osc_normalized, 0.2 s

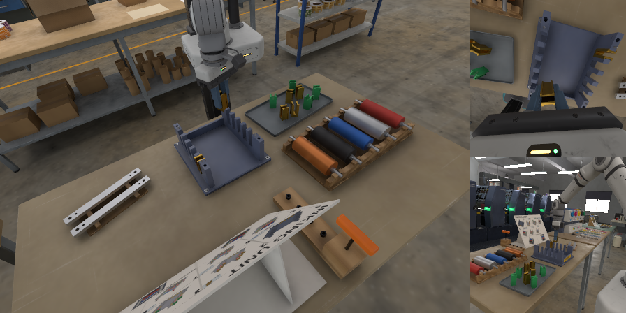R 601 -138 163, -1 0 -100, 49 -87 -1, 22. Base. Camera 1176 -272 552, -66 17 -73, 35 93 -9

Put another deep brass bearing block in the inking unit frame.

[0.117, -0.269, -0.001, 0.009, 0.005, -0.170, 1.00, 0.000, 0.000, 0.000]
